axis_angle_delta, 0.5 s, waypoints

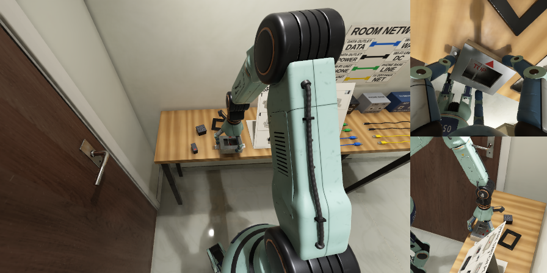R 435 -118 45, 0 0 -100, -34 -94 0, 95, tips 0 -56 147, 49 28 147, -48 28 146. Base. Camera 40 180 712, 56 -24 -79, -40 -92 0

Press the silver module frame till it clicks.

position: -0.1 -0.1 1.1; gripper: 10.4; thumb: 0.0 -0.4 0.0; index: 0.4 0.2 0.0; middle: -0.5 0.3 0.0
base: 0.0 0.0 0.0
